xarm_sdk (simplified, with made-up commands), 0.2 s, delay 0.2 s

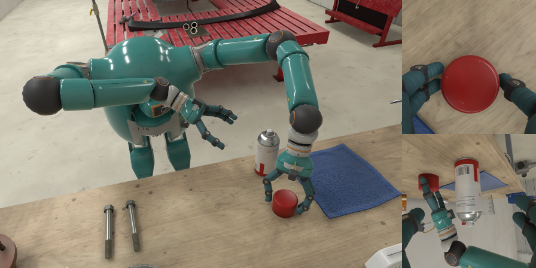R 407 205 131, 46 73 -50, -84 54 1, 112, tips 0 -65 145, 12 64 146, -12 64 146. L 629 303 31, 27 -22 -94, -63 -78 1, 67, tips 0 44 145, 12 -39 147, -12 -41 147. Camera 1042 0 653, -77 15 -62, 24 97 -5
right.set_servo_cartesian([407.1, 205.3, 131.3, 178.4, 59.9, -124.0])
right.set_gripper_position(757)
right.move_thumb(0.0, -65.4, 145.3)
right.move_index(11.5, 64.1, 146.3)
right.move_middle(-11.5, 63.8, 146.4)
left.set_servo_cartesian([628.9, 303.0, 30.8, 179.6, -20.3, -38.8])
left.set_gripper_position(449)
left.move_thumb(0.0, 44.0, 145.3)
left.move_index(11.5, -38.9, 146.7)
left.move_middle(-11.5, -40.6, 146.8)

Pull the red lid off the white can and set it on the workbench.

right.set_servo_cartesian([407.1, 205.3, 131.4, 178.4, 59.9, -124.0])
right.set_gripper_position(754)
right.move_thumb(0.0, -65.5, 145.3)
right.move_index(11.5, 64.1, 146.1)
right.move_middle(-11.5, 64.1, 146.2)
left.set_servo_cartesian([624.8, 306.4, 58.7, 179.6, -20.3, -38.8])
left.set_gripper_position(705)
left.move_thumb(0.0, 61.0, 145.6)
left.move_index(11.5, -59.8, 146.7)
left.move_middle(-11.5, -60.6, 146.8)
